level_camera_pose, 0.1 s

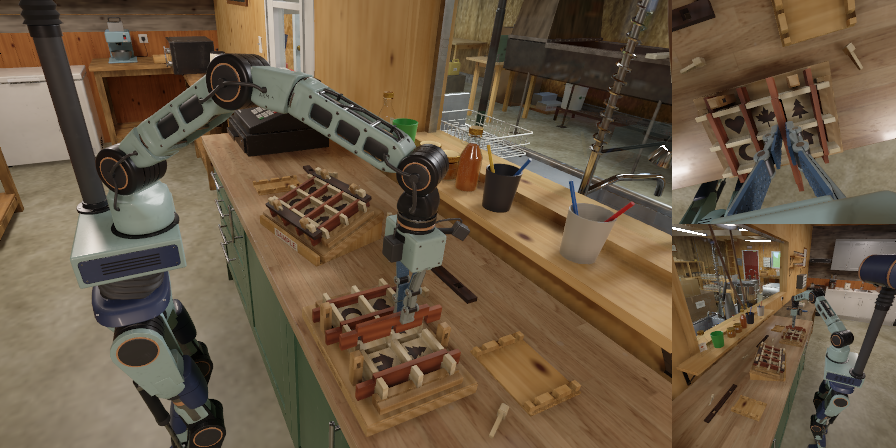R 138 516 598, 0 100 0, 40 0 -92, 9. Base. Camera 650, 1 49 87, 100 -2 0
R534629399500600500540500408009 B500500500

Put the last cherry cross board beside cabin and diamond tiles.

R535632400500600500540500408000
